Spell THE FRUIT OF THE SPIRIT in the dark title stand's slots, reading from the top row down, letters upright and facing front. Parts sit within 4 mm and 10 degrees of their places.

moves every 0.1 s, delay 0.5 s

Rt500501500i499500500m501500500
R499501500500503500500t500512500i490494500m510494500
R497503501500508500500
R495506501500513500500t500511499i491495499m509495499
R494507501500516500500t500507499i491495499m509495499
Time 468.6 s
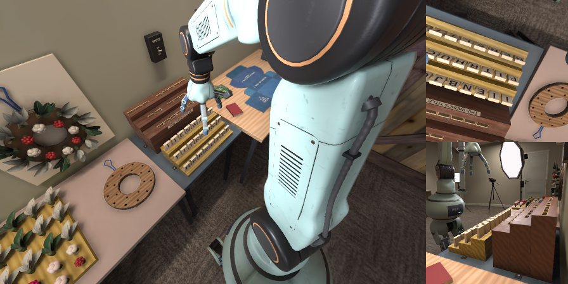C553 R494607361501600499421500438142t500418647i571541647m429541647e527508290

R494507502500517500500t500506500i490495500m510495500
R493508502500518500500t500505500i490494500m510494500
R493508502500518500500t500506500i489494500m511494500
R493508501500518501500t500507500i490494500m510494500
R494507501500518501500t500508500i490494500m510494500
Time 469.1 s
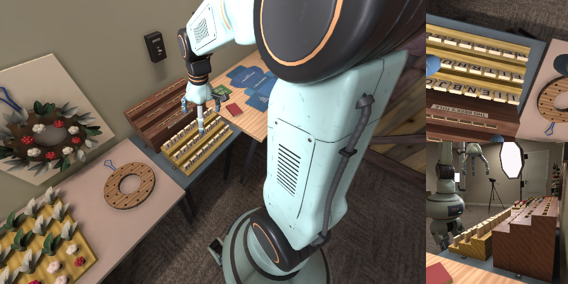C553 R492609361501600499412500453119t500432646i559534647m441534647e526508291

R494508501500518500500t500508500i490494500m510494500
R493508502500518500500t500508500i490494500m510494500
R493507502500517500500t500509500i490494500m510494500
R493507501500518500500t500509500i490494500m510494500
R494508501500518500500t500512500i490494500m510494500
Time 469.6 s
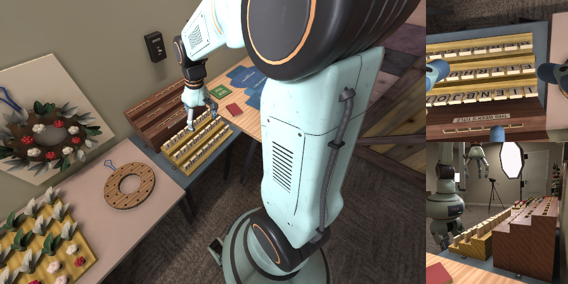C553 R488613362500600499401500486089t500442647i543525647m457525647e524510295

R494508502500518500500t500512500i490494500m510494500
R493508502500518500500t500512500i496497500m504497500
R493508502500517501500t500512500i495497500m505497500
R494508501501517501500t500509500i499500500m501500500
R494507501501518500500t500507498i488493496m512493496
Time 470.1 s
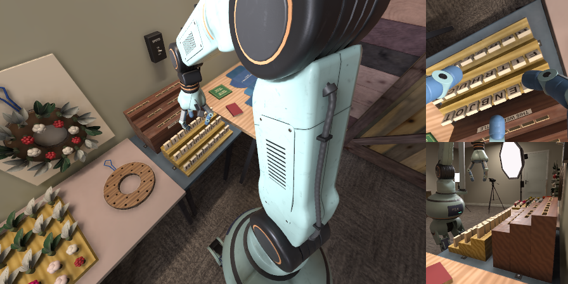C553 R485618363501600499402501521058t500456647i529517647m471517647e521511298

R493507501500518500500t500504500i499499500m501499500
R493508502500518500500t500508498i490494496m510494496
R493508502500518500500t500515494i484491491m516491491
R494507502500516500500t500500501i504502501m496502501
R496506501500513500500
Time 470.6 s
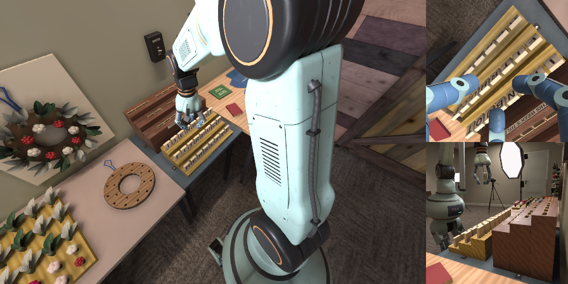C553 R481622364500600500415500553035t500472646i521512646m479512646e519513301

R497503500500508501500
R498501500500503501500
R500500500500501500500
hold
hold
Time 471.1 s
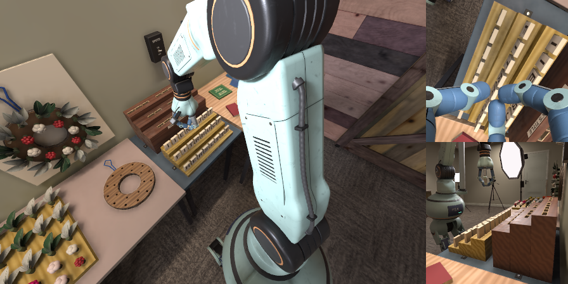C553 R478626365501600500435501576022t500479645i516509644m484509644e516515304

B501499501
B503495503
B506489505
B509484507
B512479510
B514475512
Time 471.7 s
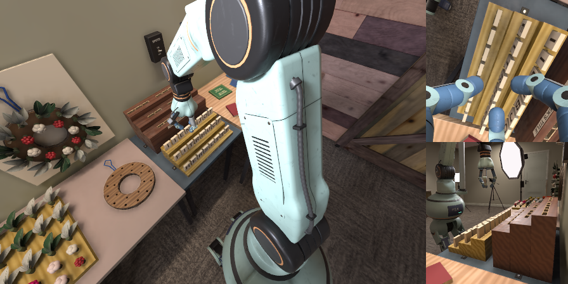C553 R477626365500600500438500578033t500475647i522512646m478512646e516515304

B516472513
B518469515
B519467516
B520465517
B520464517
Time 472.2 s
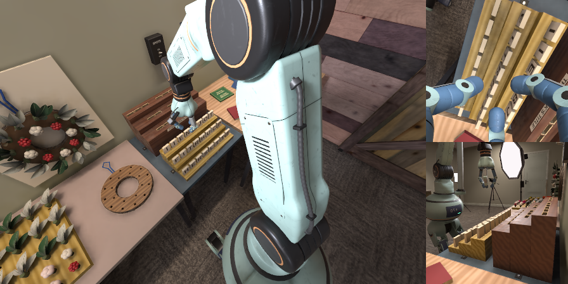C553 R477626365500600500438500578033t500475647i522512646m478512646e516515304

B520464517
B520466517
B519467517
B518469515
B516473513
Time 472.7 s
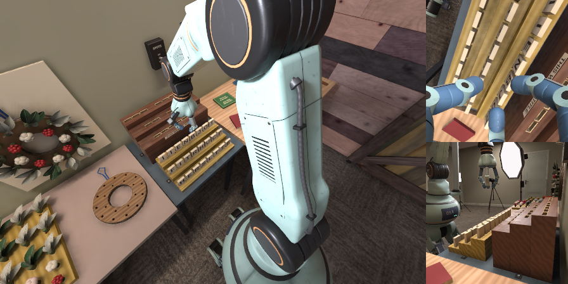C553 R477626365500600500438500578033t500475647i522512646m478512646e515515302

B514476512
B511480510
B508485507
B505490505
B503495503
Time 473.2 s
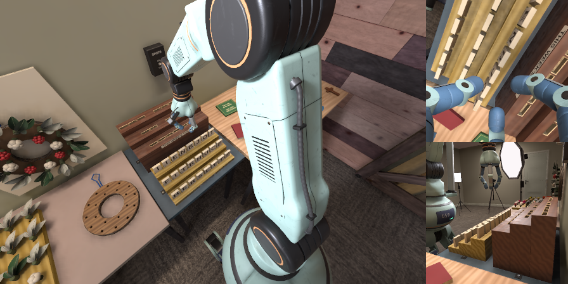C553 R477626365500600500438500578033t500475647i522512646m478512646e515515302

hold
hold
hold
hold
hold
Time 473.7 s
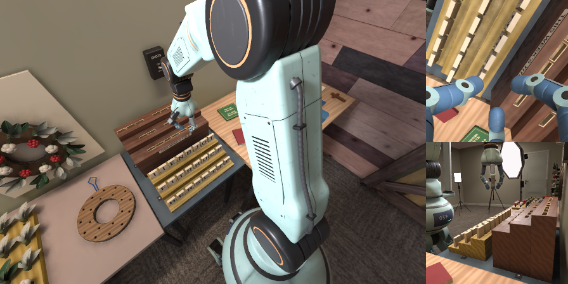C553 R477626365500600500438500578033t500475647i522512646m478512646e516515304

hold
R501501501
R508506506
R516513512
R523521518
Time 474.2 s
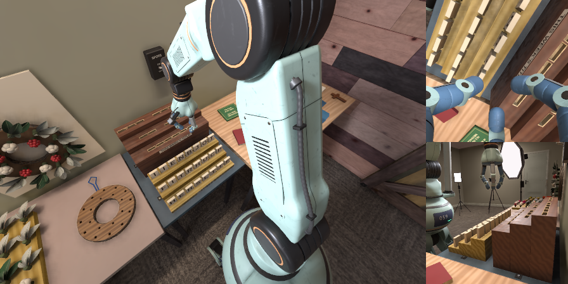C553 R477626365500600500438500578033t500475647i522512646m478512646e516515304

R528526522
R531531524
R531535524
R527536521
R521535517
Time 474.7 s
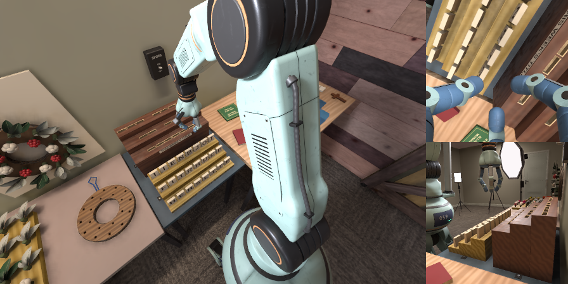C553 R484632370500600500438500578033t500475647i522512646m478512646e516517308

R513530510
R507524505
R502513502
hold
hold
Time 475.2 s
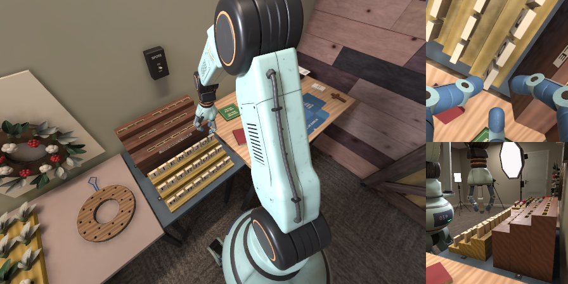C553 R499650381500600499438501578033t500475647i522512646m478512646e518526323

hold
R500508500
R499517500
R499520500
R499517500
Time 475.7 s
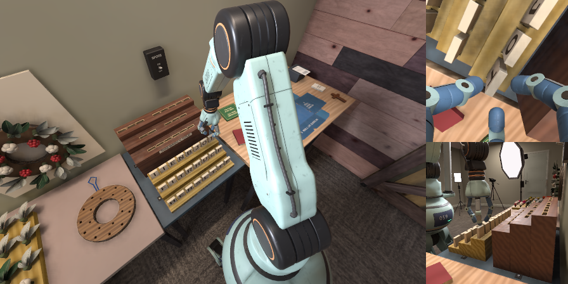C553 R500657382500600500438500578033t500475647i522512646m478512646e517530327

R500510500
hold
hold
Rt500506500i495498500m505498500
Rt500512500i490495500m510495500
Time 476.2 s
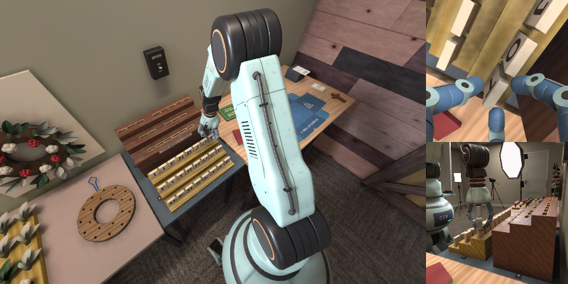C553 R500664382500600499438500578033t500475647i522512646m478512646e516534330

Rt500512500i490495500m510495500
Rt500506500i494497500m506497500
Rt500500499i495497500m499500500
Rt500507496i493495496m507495496
Rt500518491i482488488m519488488
Rt500525486i473484479m528483480
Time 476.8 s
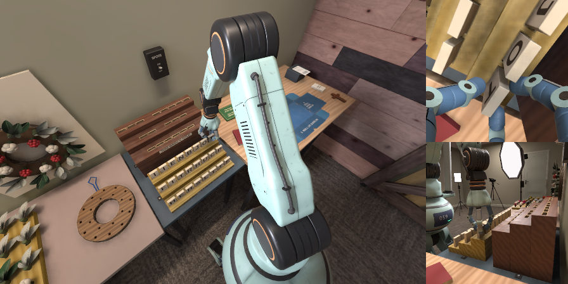C553 R500665382500600500438500578020t500483647i516510647m484510647e516535331

R500498500t500527483i472482476m528482477
R500490500t500529481i475481477m524481478
R499480501i477480478m523480478
R496472506501500500500i478479478
R491467512501500501500t500529481m523479478
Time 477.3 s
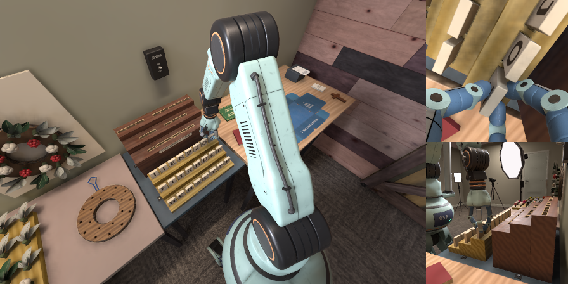C553 R500665382500600500438500578009t500486646i509508645m491508645e516535331

R484466522502500502500
R478469530503500502500
R475470534504500503500i479478479m522479479
R475472534505500504500
R474474535506500505500
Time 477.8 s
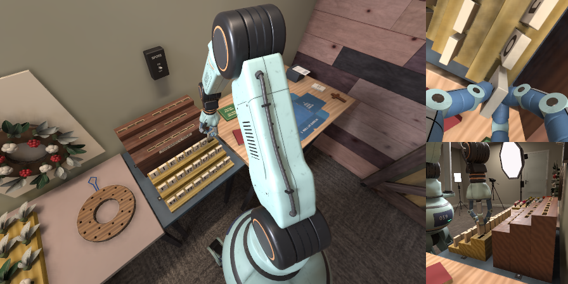C553 R499655384500600501438499578006t500487646i506508643m494508644e517529326

R474475536505500505500
R473477538505500504500t500529480i480478479m521478479
R474481538505500504500t500528482i475481476m526481476
R476488535504500503500
R478494533503500502500
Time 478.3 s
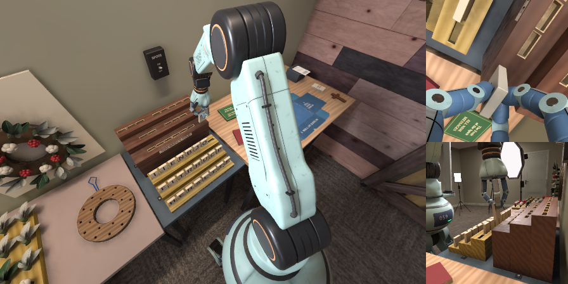C553 R487639402494600508438490578005t500487646i506508643m494508644e515532327

R483501526
R489505518501500501500
R494504509
hold
hold
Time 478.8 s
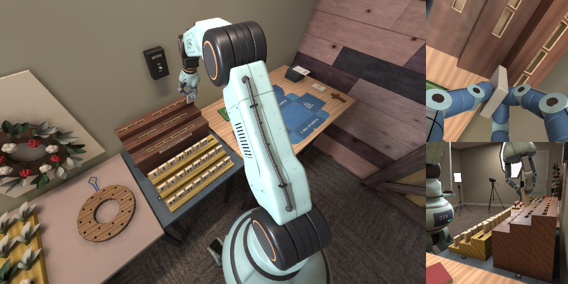C553 R471629424488598515439480577005t500487646i505508643m494508643e510544337

hold
hold
R501502500
R501505500
R501506500
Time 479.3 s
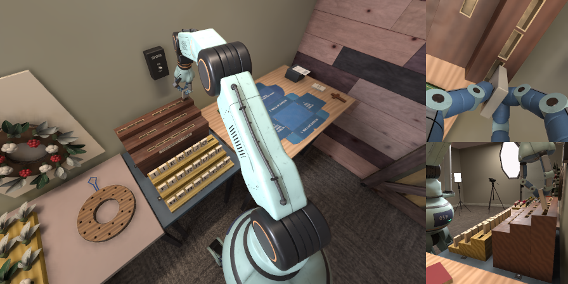C553 R468630429487598516439479577005t500487646i505508643m494508643e509550340

R501506500
R500505500
R500505500
R500506500
R500506500
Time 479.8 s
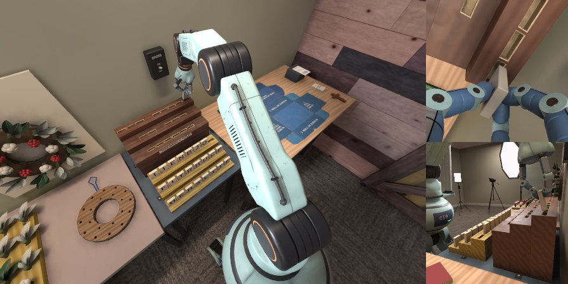C553 R469632429487598516439479577005t500487646i505508643m494508643e509550340

R499505501
R498504502
R497503503
R497503504
R498504504
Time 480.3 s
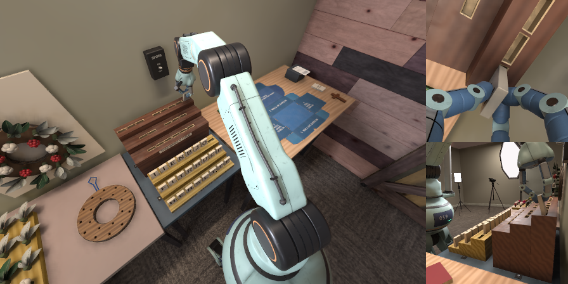C553 R469635429487598516439479577005t500487646i505508643m494508643e509551341

R498504503i475480476m524480476
hold
hold
R500500501500500500500
hold
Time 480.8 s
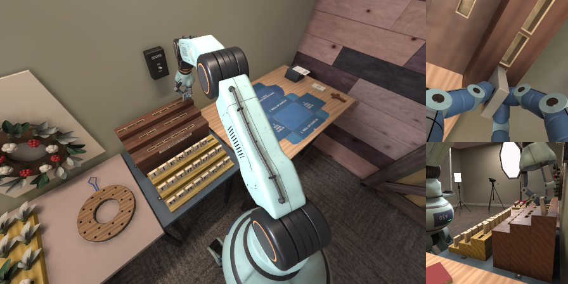C553 R468636430487598516439480577005t500487646i505508643m495508643e508554342

hold
hold
R500500500500500500500
hold
hold
Ri476480476m523480476
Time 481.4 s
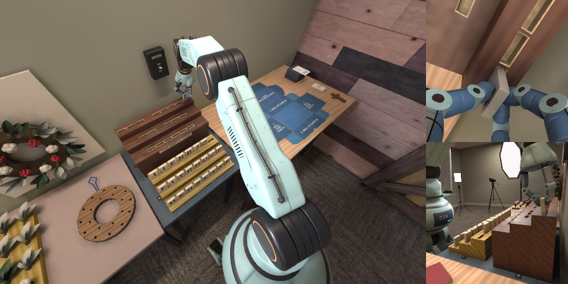C553 R468636430488598515439481577005t500488646i505508643m495508643e508555343

Rt500521487i482485483m518485483
Rt500508496i494494495m506494495
Rt500499500i503500500m497500500
Rt500497500i505501500m495501500
Rt500495500i506502500m494502500
Rt500490500i513503502m487503502
Rt500490501i515503503m485503503
Rt500494501i510501503m490501503
R500498500501500501500
R499488501504500503500t500499500
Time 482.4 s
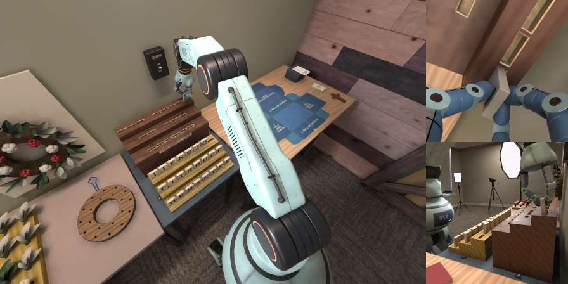C553 R468636430488598515439481577013t500484646i509511643m491511643e508555343

R498477500506500505500
R497476488504500503500
R497481474
R494493463
R491505455499500499500
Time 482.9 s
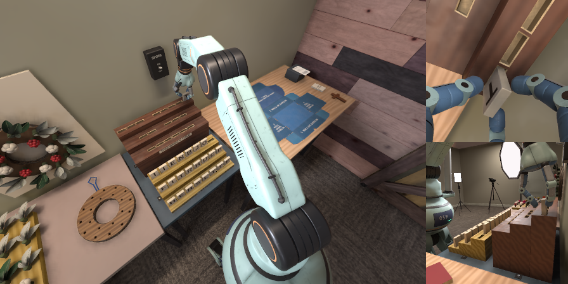C553 R468636430487598517439479577034t500476647i522513647m478513647e509552341

R489512452498500498500
R488514453497500498500
R488516453495500497500
R488517454495500497500
R488517454495500496500
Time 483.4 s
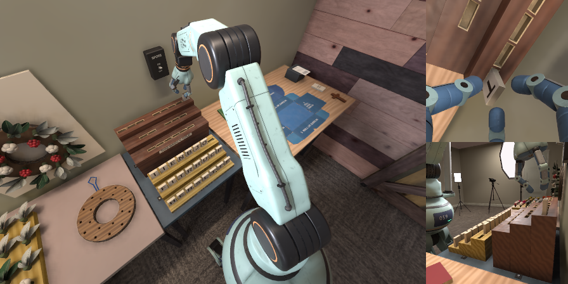C553 R465627418483596522440473575034t500475646i522513647m478513647e509535329

R488517453494500496500
R488517453494500496500
R488517454494500496500
R488516455494500496500
R488516454495500496500
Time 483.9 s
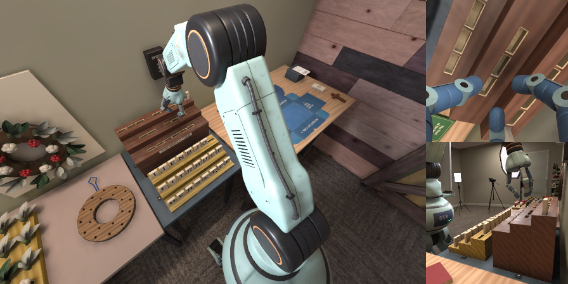C553 R458636389489598515439481577034t500475646i522512647m478512647e505529318

R488517454496500497500
R488517455496500498500
R490517458496500498500
R492517463
R494515472
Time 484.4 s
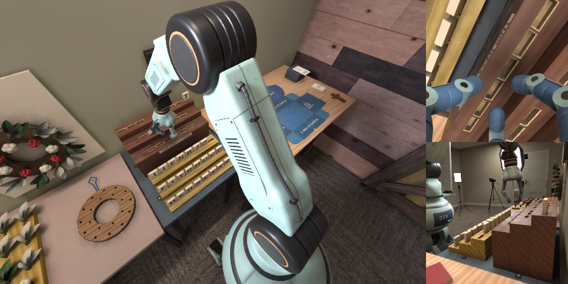C553 R452645366496600506438493578034t500475646i522512647m478512647e499527312

R497513480499500500500
R499508490
hold
hold
R500500500
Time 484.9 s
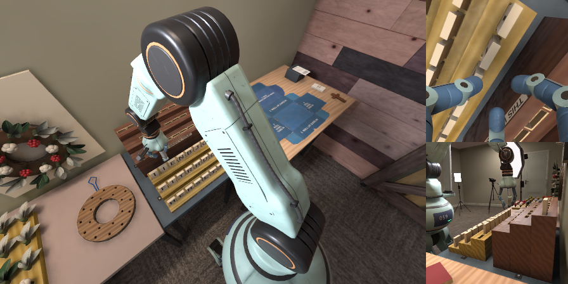C553 R447654343500600501438499579034t500475646i522512647m478512647e494528307

R500502500
R500509501
R500516501
R500518501
R500517500
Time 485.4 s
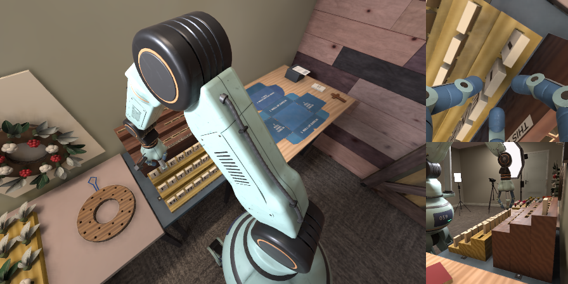C553 R446657339500600500438500579034t500475646i522512647m478512647e492528306

R500511500
hold
hold
Rt500506500i494497500m506497500
Rt500512500i489494500m511494500
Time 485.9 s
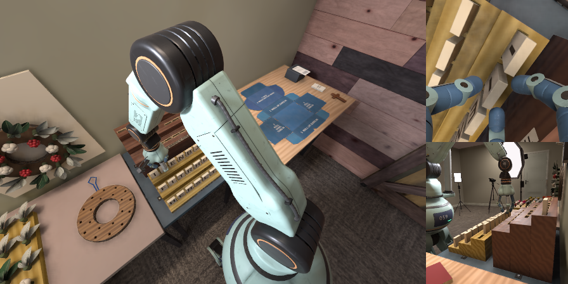C553 R446664340500600500438500579034t500475646i522512647m478512647e489533309

Rt500512500i489494500m511494500
Rt500503499i495497498m505497498
Rt500511494i484490490m516490490
Rt500521487i474484480m526484480
R500498500t500526484i471482476m529482476
R500490500t500527483
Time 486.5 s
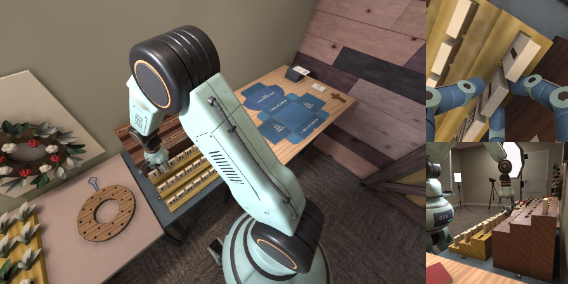C553 R446665340500600500438500579020t500482647i516509647m484509647e489533309

R500481500i475483477m525483477
R501471501
R501462504i475482477
R503460514501500500500
R505463525502500501500
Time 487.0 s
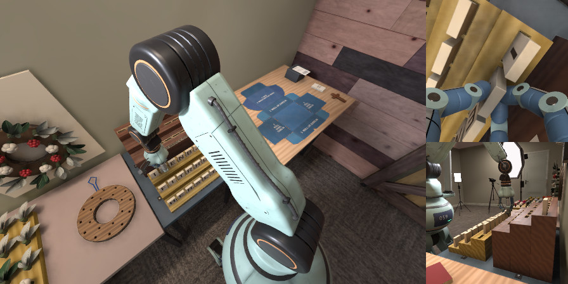C553 R446664340500600500438500579005t500485645i506506643m494506643e490532309

R507473537503500502500
R508483545503500502500
R509488547503500502500
R509489548504500503500
R510489548505500503500
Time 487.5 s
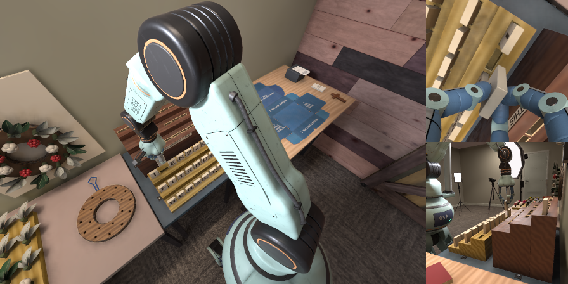C553 R447646344499600502438498579005t500486645i505507643m495507643e499523305

R510489547505500503500
R510489548505500503500
R510489548504500503500
R510489548504500503500
R509489548504500503500
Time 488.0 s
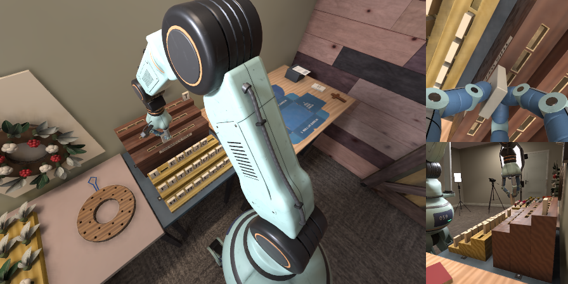C553 R452637371494599508438490578005t500486645i505507643m495507643e503525312

R509489547504500503500
R509490547504500502500
R507495543503500502500
R504501537
R501507527
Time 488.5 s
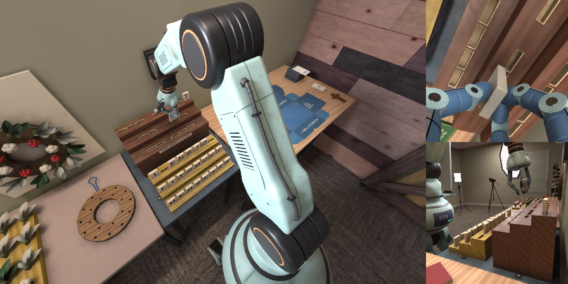C553 R457631395488598514439482577005t500486645i505507643m495507643e506531322

R498511516
R498508507
R499503502
R500499500501500500500
hold
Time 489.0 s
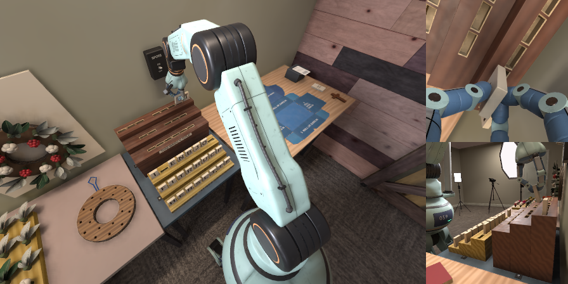C553 R461629419485597518440477576005t500486645i505507643m495507643e506543334

R499500500
R499503501
R499504501
R499505501
R499505501
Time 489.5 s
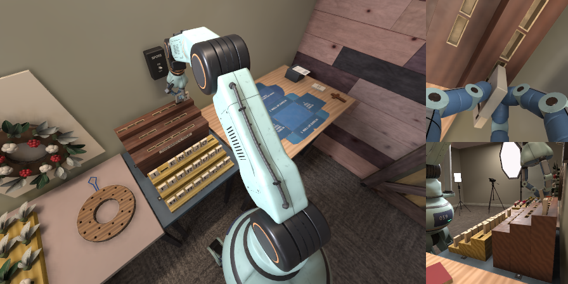C553 R460631422485597519440476576005t500486645i505507643m495507643e506545335

R499506500
R500506500
R500506500
R499505501
R498503502
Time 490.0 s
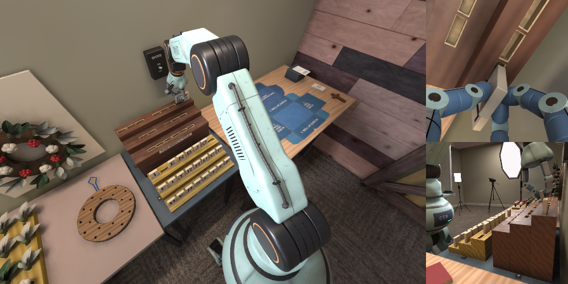C553 R460633422485597519440476576005t500486645i505507643m495507643e505546336

R497502503
R497503504
R497504504
R497504503
R498503502
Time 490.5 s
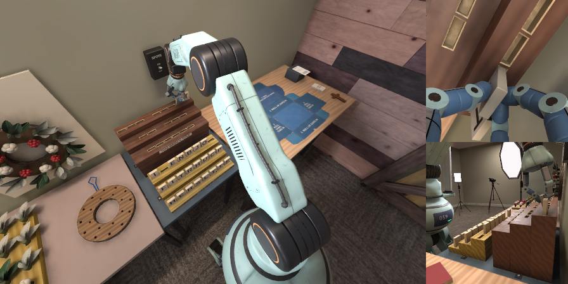C553 R459636422485597519440476576005t500486645i505507643m495507643e505548337

hold
hold
R500500501500500500500
hold
hold
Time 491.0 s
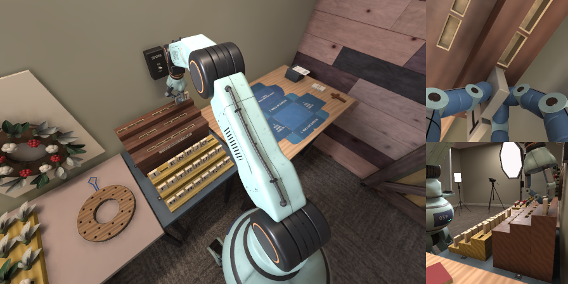C553 R458637424486597518440477576005t500486644i505507643m495507643e504550338

hold
R500500500500500500500
hold
Rm524482477
Ri476481477m523482477
Ri477482477
Rt500519489i483485483m517485483
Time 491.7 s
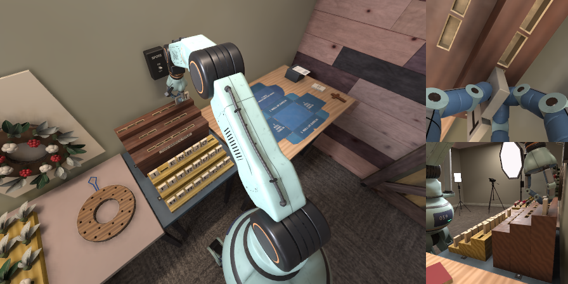C553 R459637423486597518440477576005t500487644i505507643m495507643e504550338

Rt500505497i499494496m501494496
Rt500492502i515503503m485503503
Rt500489502i518505504m482505504
Rt500489502i520505504m480505504
Rt500494502i514504503m486504503
Rt500499501i503501501m497501501
Rt500499500i499500500m501500500
R499490501505500504500t500500499i497500499
R499477501510500508500i498500499m502500499
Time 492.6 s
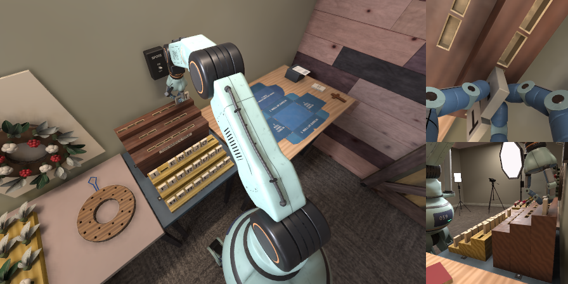C553 R459637423486597518440477576026t500479646i518511646m482511646e504550338

R507473491508500507500i498500500m502500500
R515477479
R520488469500500500500
R522499461499500499500i499500500m501500500
R522509457497500497500
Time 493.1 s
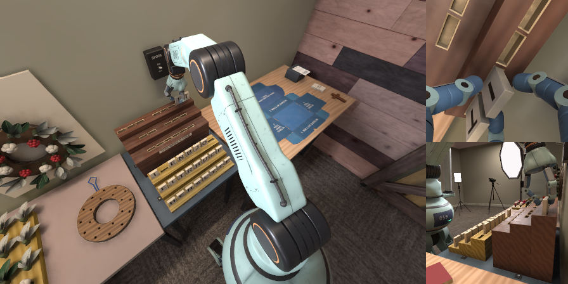C553 R458634424482596523441471575037t500475646i524513647m476513647e506544334

R521517458495500496500
R519522461493500495500
R518525461492500494500
R518526461492500494500
R518526461492500494500
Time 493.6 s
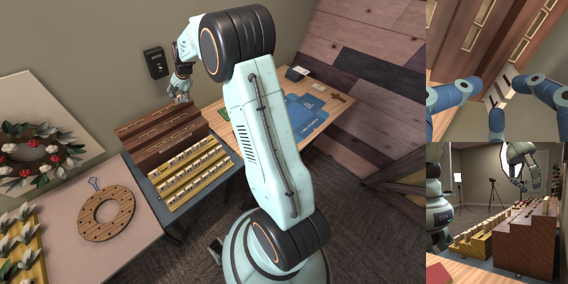C553 R467627408479594527442465573035t500475646i522513647m478513647e513526320

R518526462492500494500
R518527461492500493500
R517527462493500494500
R517528462494500495500
R516527466495500496500
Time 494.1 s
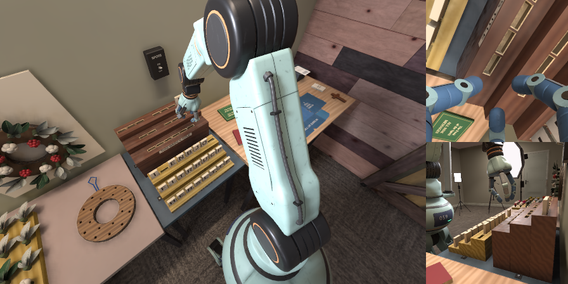C553 R478640386488598516439480577035t500475646i522513647m478513647e514523316

R514526471496500497500
R511524479
R508519487499500499500
R505512492
R501504497
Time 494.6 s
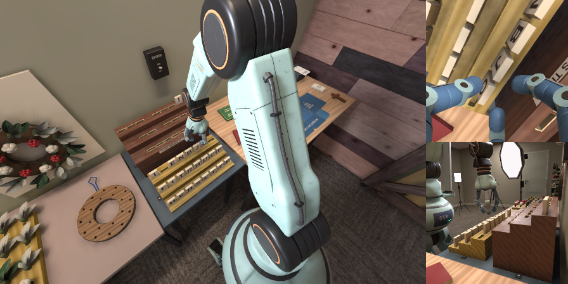C553 R488655364498600503438496578035t500475646i522513647m478513647e513523316

hold
hold
R500508501
R500517501
R500520500
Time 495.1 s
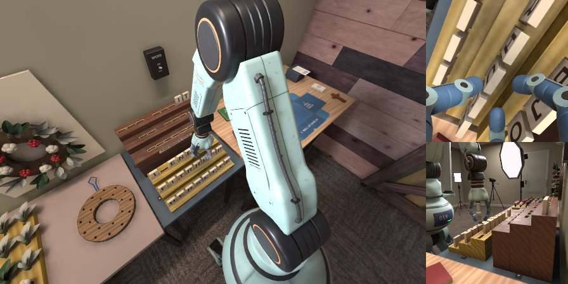C553 R492665355500600500438500578035t500475646i522513647m478513647e511526318

R499517500
R500510500
R500503500
hold
Rt500505501i494497500m506497500
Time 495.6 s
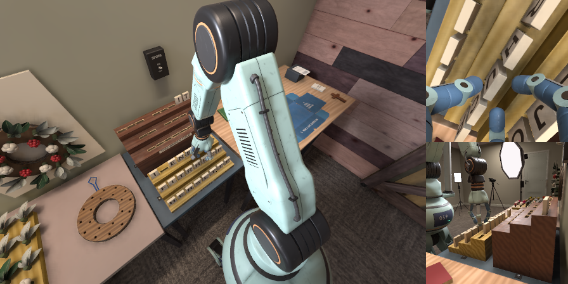C553 R492669356500600500438500578035t500475646i522513647m478513647e509529322

Rt500511501i489494500m511494500
Rt500512500i489494500m511494500
Rt500504499i495497498m505497498
Rt500513493i483490490m516490490
Rt500522487i474484480m526484480
